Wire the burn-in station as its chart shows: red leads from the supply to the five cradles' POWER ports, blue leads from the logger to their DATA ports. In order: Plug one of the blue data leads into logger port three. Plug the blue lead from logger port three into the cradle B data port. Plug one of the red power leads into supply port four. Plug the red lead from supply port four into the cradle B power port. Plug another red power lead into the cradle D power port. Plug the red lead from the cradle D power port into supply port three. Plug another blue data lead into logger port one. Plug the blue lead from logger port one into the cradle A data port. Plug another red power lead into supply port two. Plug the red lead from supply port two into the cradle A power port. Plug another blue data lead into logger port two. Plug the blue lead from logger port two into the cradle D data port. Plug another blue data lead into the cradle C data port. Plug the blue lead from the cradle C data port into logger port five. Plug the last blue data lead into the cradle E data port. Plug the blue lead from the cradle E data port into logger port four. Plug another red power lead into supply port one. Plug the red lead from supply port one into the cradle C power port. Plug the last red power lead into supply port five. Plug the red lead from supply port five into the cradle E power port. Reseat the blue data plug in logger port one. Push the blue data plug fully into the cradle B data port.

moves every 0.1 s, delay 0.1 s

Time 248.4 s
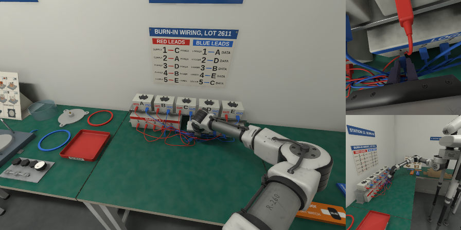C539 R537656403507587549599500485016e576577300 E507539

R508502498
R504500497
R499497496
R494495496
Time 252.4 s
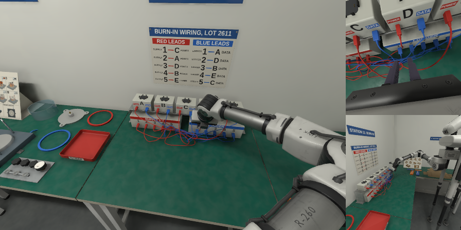C539 R540629389508586550599500485023e581559287 E507539

R520498444501500500500e518491443
R520501444501500500500e515494441
R520502444501500500500e511495439
R521501445501500500500e506495437
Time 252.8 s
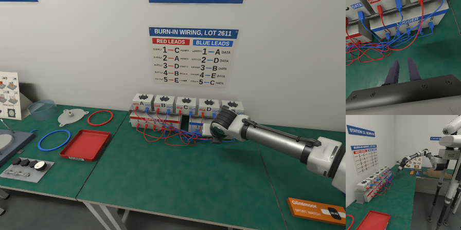C539 R548628365508585552599500485023e588555264 E507539

R520501446501500500500e502497435
R519501448501500500500e497497436
R516501456501500500500e493497445
R512501467e492497459
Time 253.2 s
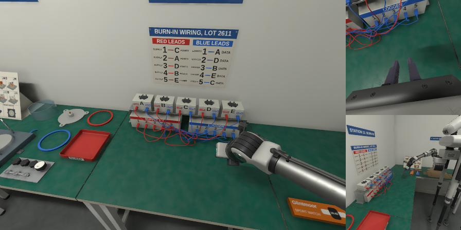C539 R556628343508584553599500485023e589553237 E507539

R507501480
R503501492500500500500
hold
hold
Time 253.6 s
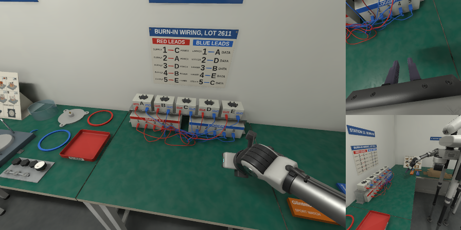C539 R558628336508584554599500485023e587553224 E507539

hold
R492499509500500499503
R482498519
R470497530500500500500
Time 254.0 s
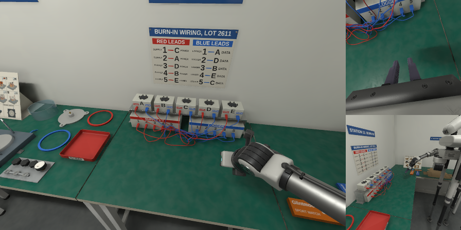C539 R556628338508584554599500485023e588553227 E507539

R463496537e505499560
R459495541e500497567
R458495541e495499568
R458495542e490501567
